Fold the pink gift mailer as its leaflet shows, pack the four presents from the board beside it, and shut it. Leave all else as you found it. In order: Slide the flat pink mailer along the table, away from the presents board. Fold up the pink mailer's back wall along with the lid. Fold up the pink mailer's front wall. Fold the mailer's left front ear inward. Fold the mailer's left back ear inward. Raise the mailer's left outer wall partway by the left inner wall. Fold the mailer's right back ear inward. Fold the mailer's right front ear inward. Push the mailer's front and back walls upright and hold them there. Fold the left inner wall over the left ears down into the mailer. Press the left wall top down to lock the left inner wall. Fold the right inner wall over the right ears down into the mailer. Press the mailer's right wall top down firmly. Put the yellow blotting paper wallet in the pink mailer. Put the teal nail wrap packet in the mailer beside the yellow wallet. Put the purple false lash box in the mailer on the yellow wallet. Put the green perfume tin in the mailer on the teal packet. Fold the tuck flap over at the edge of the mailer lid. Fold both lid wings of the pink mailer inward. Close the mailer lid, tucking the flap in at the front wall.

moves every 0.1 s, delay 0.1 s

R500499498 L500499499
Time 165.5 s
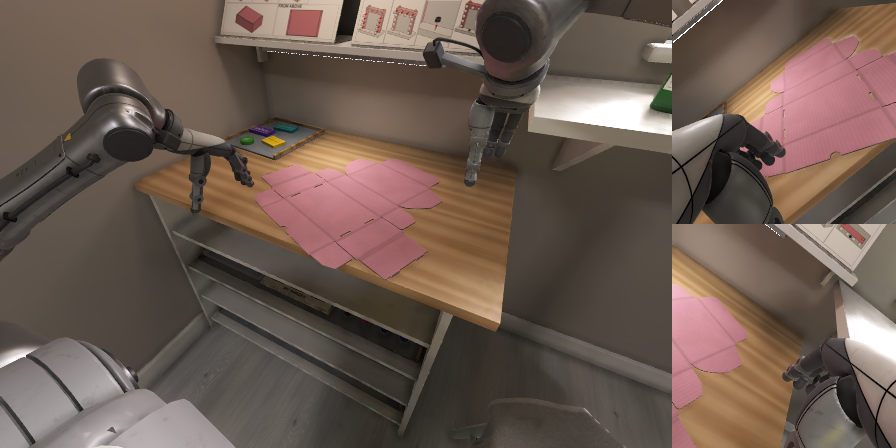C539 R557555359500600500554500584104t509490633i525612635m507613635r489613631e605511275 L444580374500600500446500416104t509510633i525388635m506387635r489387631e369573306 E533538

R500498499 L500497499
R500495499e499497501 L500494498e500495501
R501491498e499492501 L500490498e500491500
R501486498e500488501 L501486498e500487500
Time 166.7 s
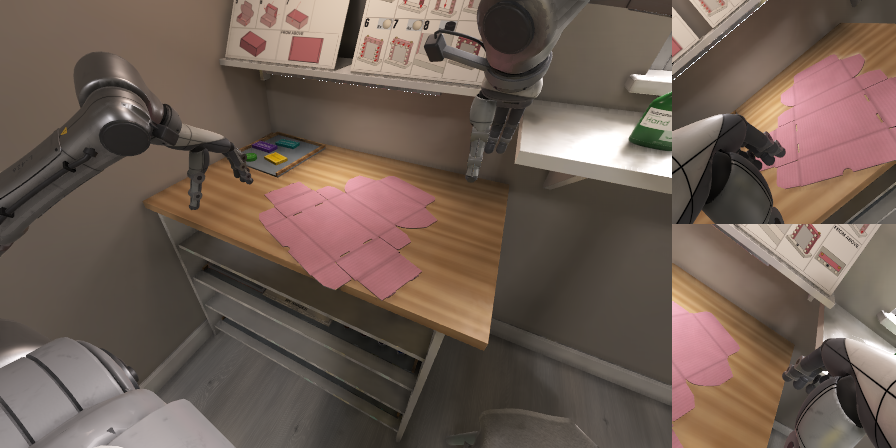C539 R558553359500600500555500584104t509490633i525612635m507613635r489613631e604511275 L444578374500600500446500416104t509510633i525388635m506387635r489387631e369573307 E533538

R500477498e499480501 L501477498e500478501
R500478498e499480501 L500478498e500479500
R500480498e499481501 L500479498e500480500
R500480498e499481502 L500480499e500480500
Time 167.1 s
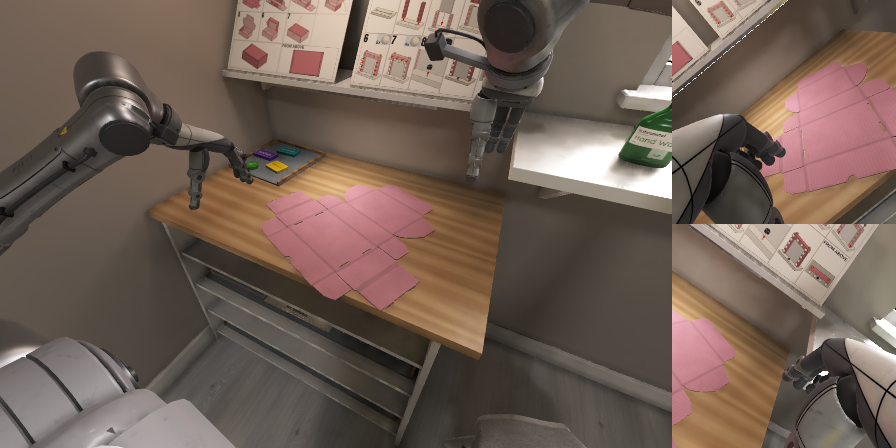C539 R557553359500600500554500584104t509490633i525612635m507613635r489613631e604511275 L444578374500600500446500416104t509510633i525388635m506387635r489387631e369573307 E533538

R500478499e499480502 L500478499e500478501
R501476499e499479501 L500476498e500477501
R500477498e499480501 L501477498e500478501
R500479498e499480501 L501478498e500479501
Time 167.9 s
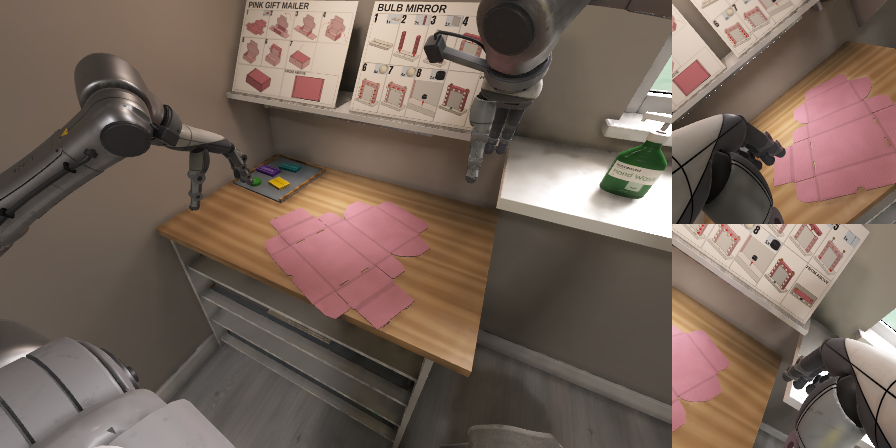C539 R557553359500600500554500584104t509490633i525612635m507613635r489613631e605512275 L444578374500600500446500416104t509510633i525388635m506387635r489387631e369573307 E533538

R500480498e498482502 L500479498e501480501
R500479499e499481502 L501479499e501480501
R500478499e499479502 L501478499e500478501
R500477498e499479502 L500477498e500477500
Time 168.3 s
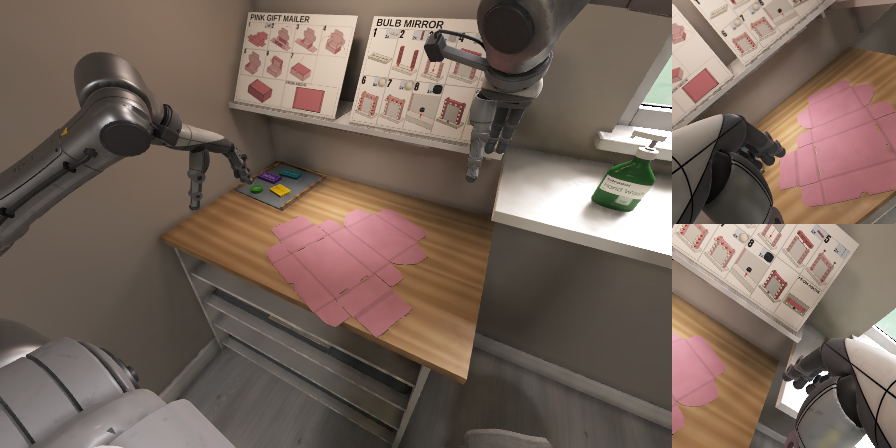C539 R557553359500600500554500584104t509490633i525612635m507613635r489613631e604512275 L444578374500600500446500416104t509510633i525388635m506387635r489387631e369573307 E533538

R501476498e499478501 L500475498e500476500
R501475498e498478501 L500474498e500476501
R501478498e499480502 L500478498e500479501
R500478498e499480502 L500479498e500479501
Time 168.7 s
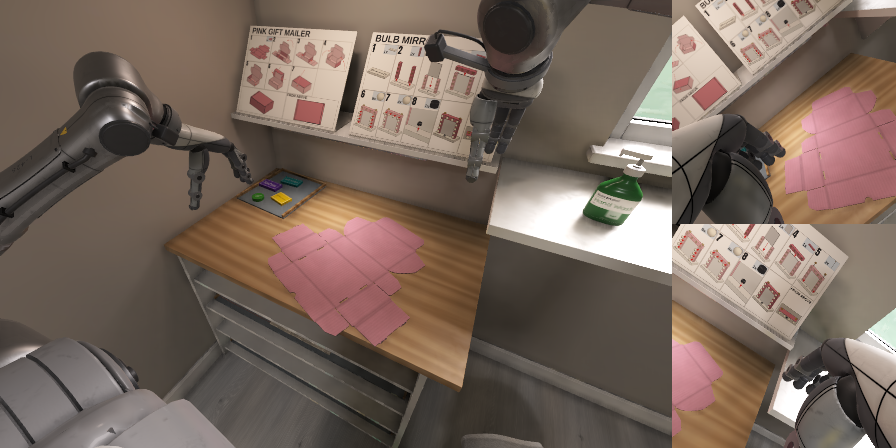C539 R557553359500600500555500584104t509490633i525612635m507613635r489613631e604511275 L444577373500600500446500416104t509510633i525388635m506387635r489387631e369573307 E533538

R500478498e499479502 L501478499e500477501
R500480498e499480502 L501479498e500478500
R500484498e500483502 L500483498e500482499
R500488498e499489502 L500488498e500487499
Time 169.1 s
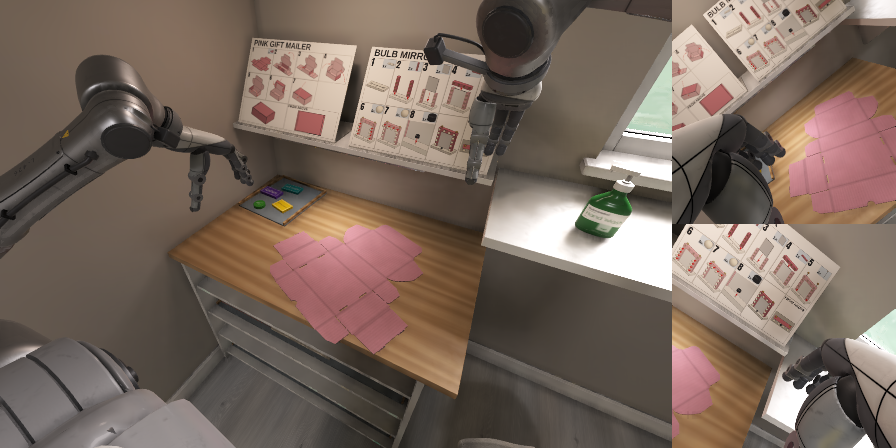C539 R557554359500600500554500584104t509490633i525612635m507613635r489613631e605512275 L444579373500600500445500416104t509510633i525388635m506387635r489387631e369574306 E533538

R501493499e499494501 L500492499
R501497499e498499502
hold
hold
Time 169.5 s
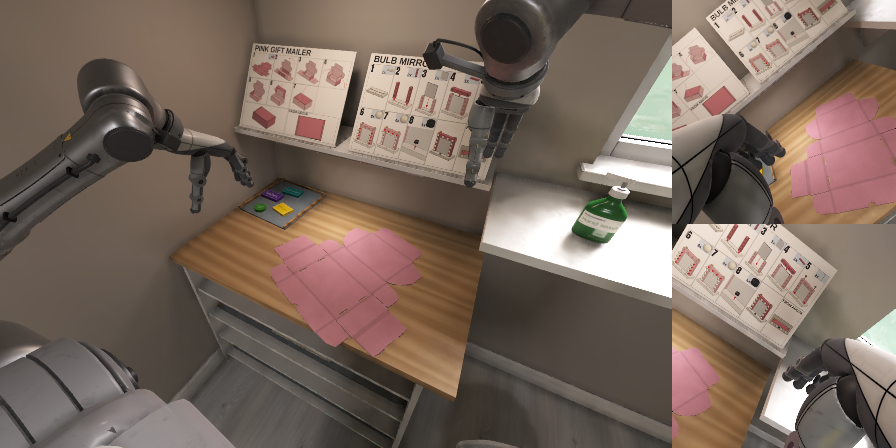C539 R557555359500600500554500584104t509490633i525612635m507613635r489613631e605511275 L444580374500600500446500416104t509510633i525388635m506387635r489387631e369573306 E533538

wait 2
L501501500
L502507504499499499500e504510504
L505515509498499497500e509518508
L509523514497499496500e513523512
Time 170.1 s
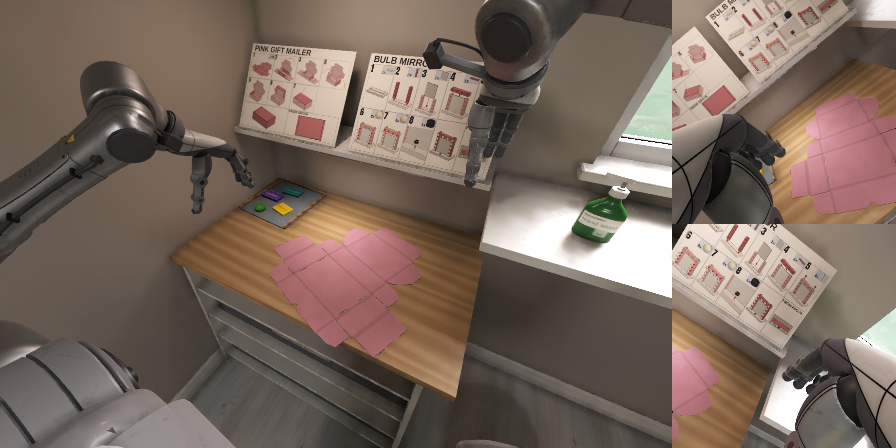C538 R557555359500600500554500584104t509490633i525612635m507613635r489613631e605511275 L444581375501600499446500416104t509510633i525388635m506387635r489387631e369575307 E533538

L515531518496500496500e518528516
L523538520495501496500e525535520
L534543520494502497500e532536525
L546548519494504498500e539538528
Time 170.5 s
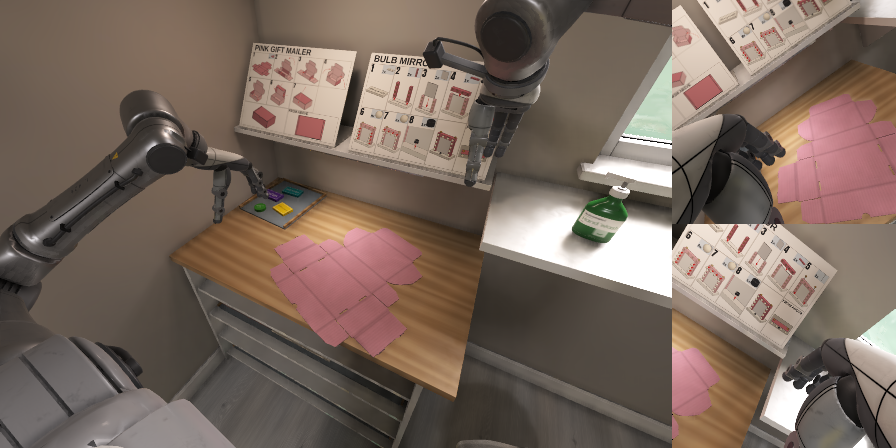C539 R557555359500600500554500584104t509490633i525612635m507613635r489613631e605511275 L450594382506600492446497416104t509510633i525388635m506387635r489387631e376586312 E533538

L558549517495506499500e546537530
L569548512496509500500e553534532
L577544506498511502500e557529532
L582539500500512503500e561523532
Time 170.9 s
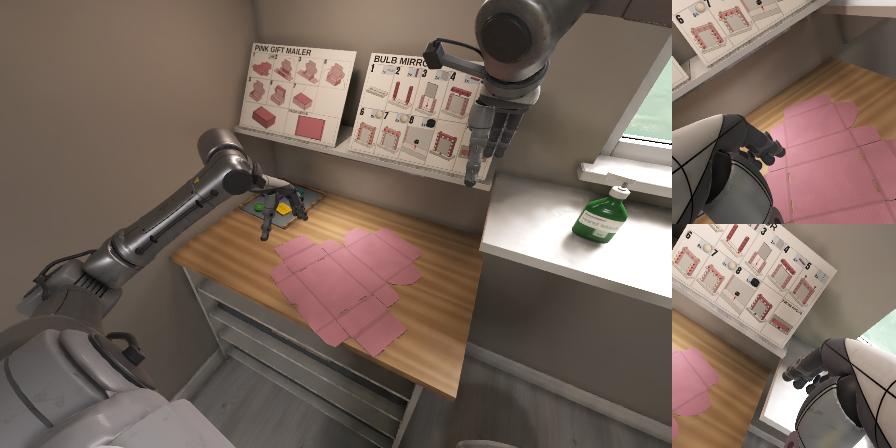C539 R557555359500600500555500584104t509490633i525612635m507613635r489613631e605511275 L473615389506598483439490422104t509510633i525388635m506387635r489387631e395601325 E533538

L582531496501513505500e561516529
L579525491503513505500e560509526
L571518488504513505500e554504522
L560513487505512505500e547502518
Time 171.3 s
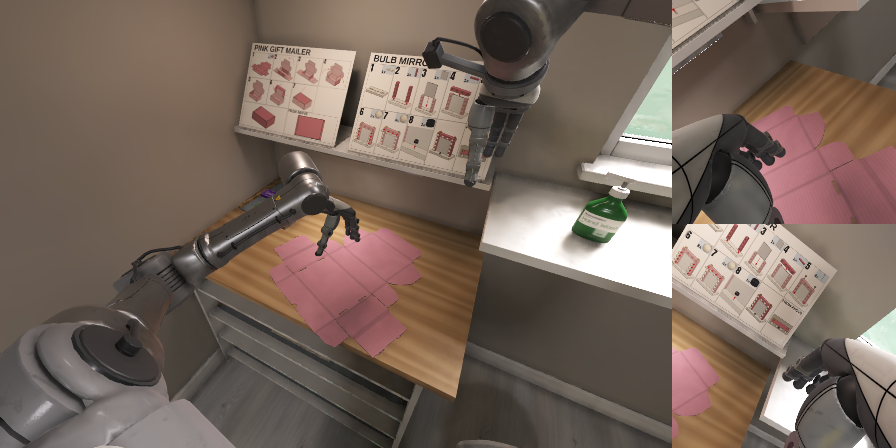C539 R557555359500600500555500584104t509490633i525612635m507613635r489613631e604511274 L506630388495598482426484434104t509510633i525388635m506387635r489387631e419607337 E533538

L548508488505509505500e539499514
L535505490504507503500e529498509
L520502493503504501500
L508500496
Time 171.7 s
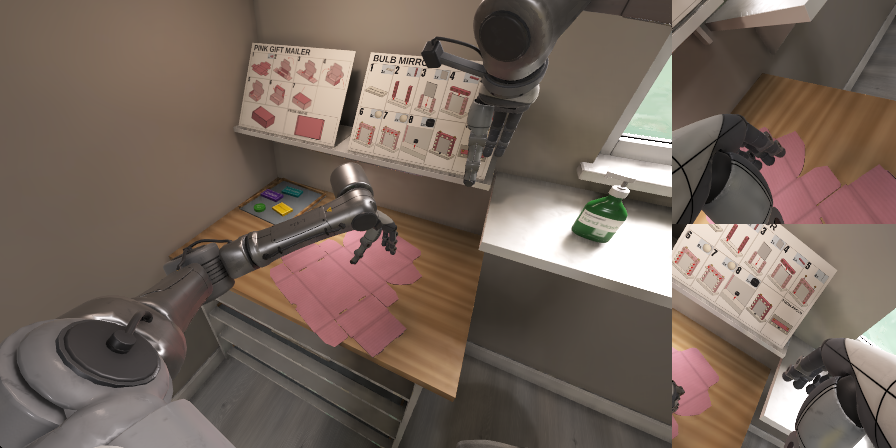C539 R557555359500600500555500584104t509490633i525612635m507613635r489613631e604511275 L526634385486598489419482444104t509510633i525388635m506387635r489387631e435607343 E533538

hold
L500498499500500500500
hold
hold
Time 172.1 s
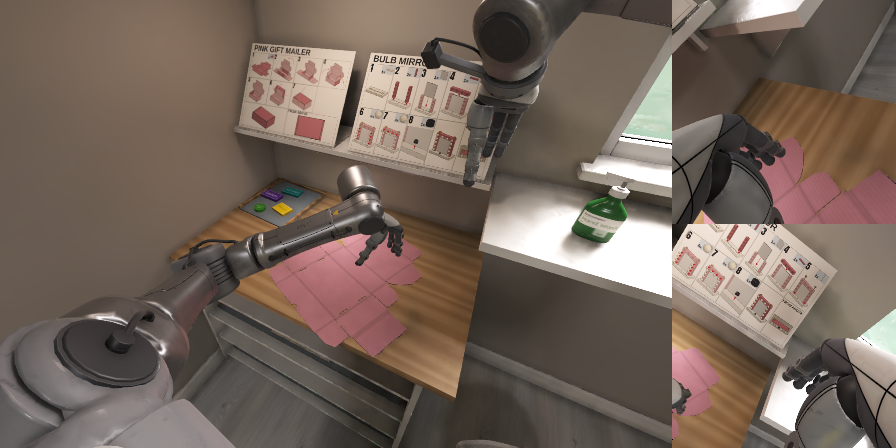C539 R557555359500600500554500584104t509490633i525612635m507613635r489613631e604511275 L528634384486598490418483445104t509510633i525388635m506387635r489387631e437607344 E533538

B501505501
B503513502
B506524503
B508534505
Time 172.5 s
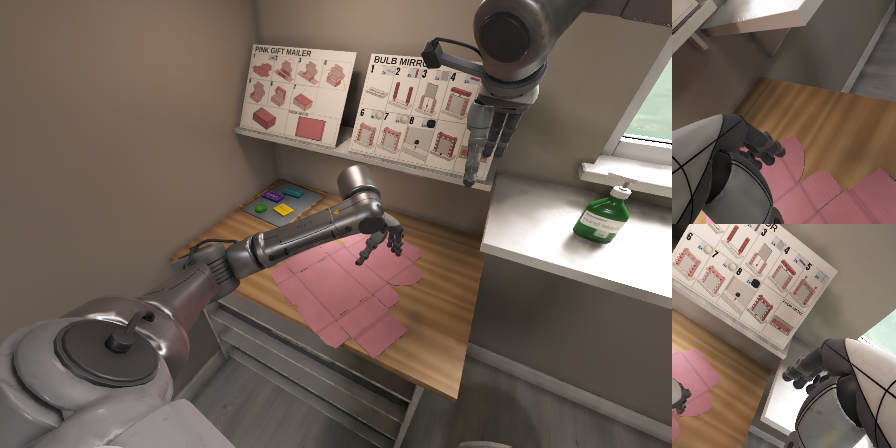C538 R557555359500600500554500584104t509490633i525612635m507613635r489613631e603511276 L528634385485598490418482445104t509510633i525388635m506387635r489387631e436607345 E533538

B510543507
B511550508
B513557509
B514561509
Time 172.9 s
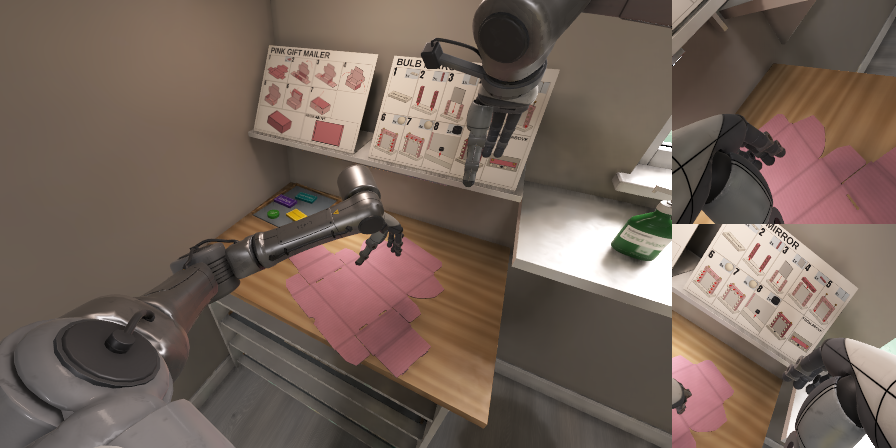C539 R557555359500600500554500584104t509490633i525612635m507613635r489613631e603511275 L528634384485598490418482445104t509510633i525388635m506387635r489387631e436607344 E533538

B514563509
B514564510
L500499498 B514564510
B514561509
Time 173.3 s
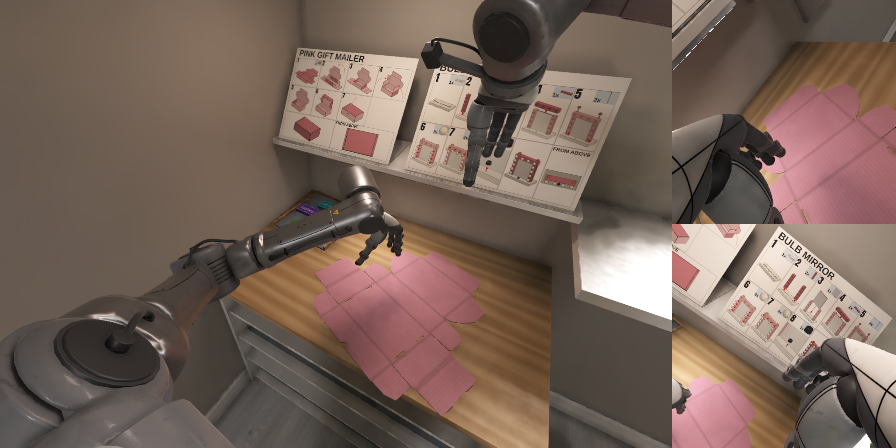C539 R557555359500600500554500584104t509490633i525612635m507613635r489613631e604511275 L528634384486598490418482445104t509510633i525388635m506387635r489387631e437607344 E533538

B512556508
B511549508
B509541507
B508533505
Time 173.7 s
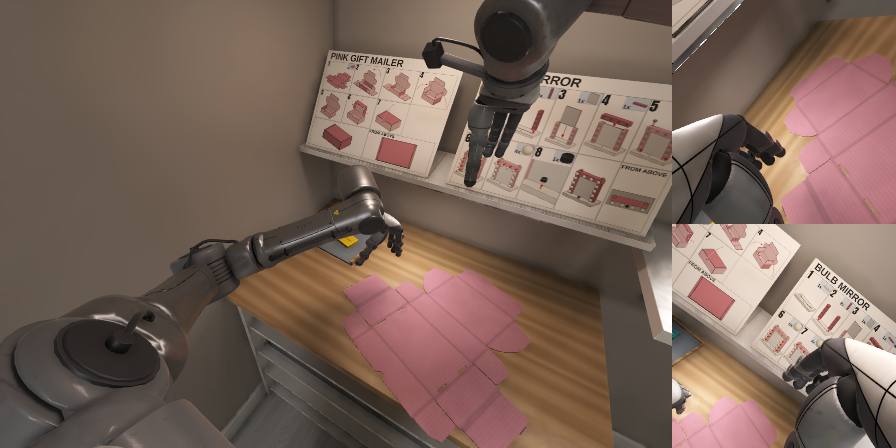C539 R557555359500600500555500584104t509490633i525612635m507613635r489613631e605511273 L529635384486598490418483445104t509510633i525388635m506387635r489387631e438607343 E533538

B506523503
B503512502
hold
hold
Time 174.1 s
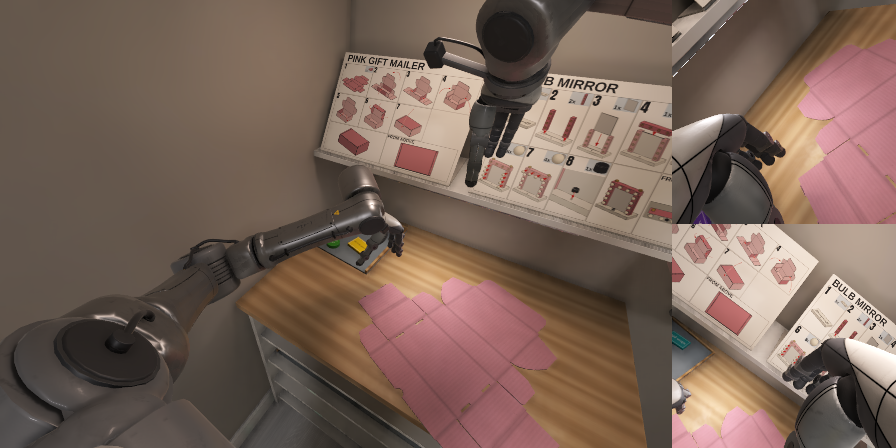C539 R558555358500600500555500584104t509490633i525612635m507613635r489613631e606511273 L529635383486598490418483445104t509510633i525388635m506387635r489387631e438607343 E533538

hold
hold
hold
hold
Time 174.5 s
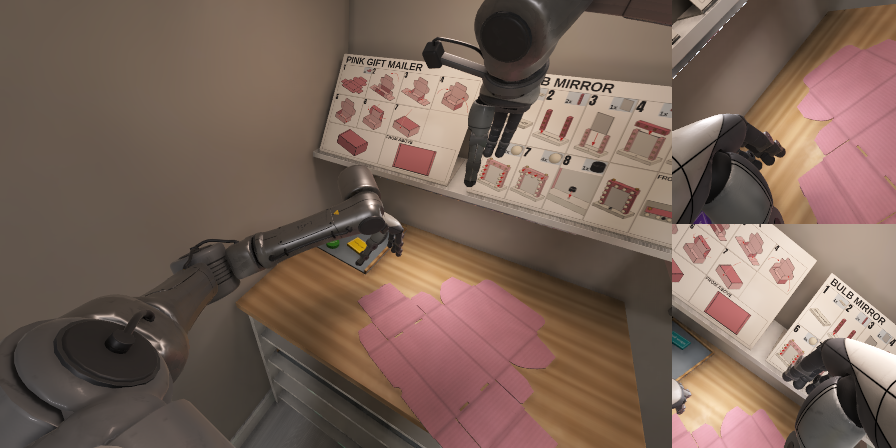C538 R557555359500600500554500584104t509490633i525612635m507613635r489613631e604511275 L528634384485598490418483445104t509510633i525388635m506387635r489387631e436607344 E533538

hold
hold
hold
hold
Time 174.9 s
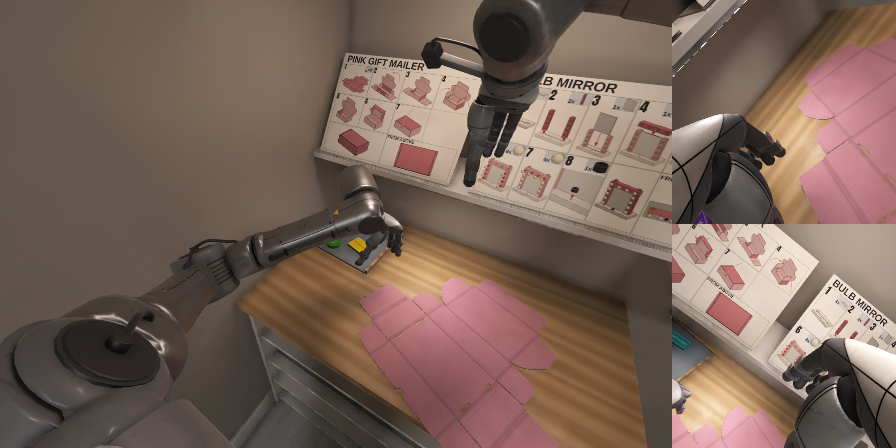C539 R557555359500600500554500584104t509490633i525612635m507613635r489613631e604511274 L528634384486598490418482445104t509510633i525388635m506387635r489387631e437607344 E533538

E498500
E481504
E452510
E420517
